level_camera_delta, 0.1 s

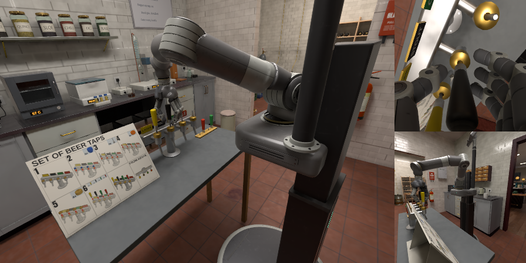R -166 335 913, 1 100 -1, 96 -1 -26, 41, tips 0 -32 176, 30 28 178, 0 33 179, -30 28 177. Base. Camera 1392, -3 42 91, 100 6 0

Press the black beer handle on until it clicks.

R501523500501500501505t500497500i500505500m500501499r500505500 B500500500
